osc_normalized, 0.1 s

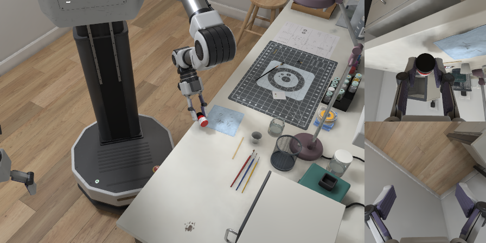R 680 -248 277, 0 0 -100, 0 100 0, 96. L 342 304 52, 67 13 -73, -21 98 -2, 29. Camera 1133 33 941, -65 17 -74, 24 97 1

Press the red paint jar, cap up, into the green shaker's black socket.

[0.000, 0.000, 0.000, 0.000, 0.000, 0.000, -1.00, 0.039, 0.009, 0.040, -0.069, -0.047, 0.072, 1.00]
